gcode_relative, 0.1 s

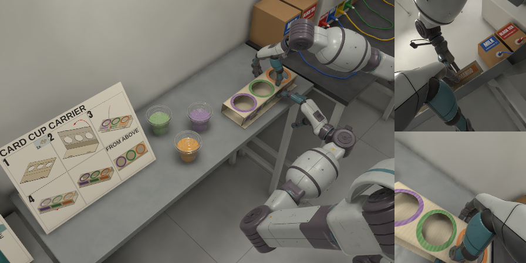R 796 -109 920, -11 -2 -99, 98 18 -12, 75, tips 21 9 153, 30 104 155, 5 104 154. L 673 -133 825, 82 12 -56, -56 -6 -83, 119, tips 21 14 152, 30 -130 153, 2 -129 157. Base. Camera -16 805 1982, 53 -38 -76, -58 -82 0

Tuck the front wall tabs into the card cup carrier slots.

T1 G91 G1 X0.0 Y0.0 Z0.0 A0.0 B0.0 C0.0 S59.8
T2 M100 (middle) 2.1 -0.4 -1.2
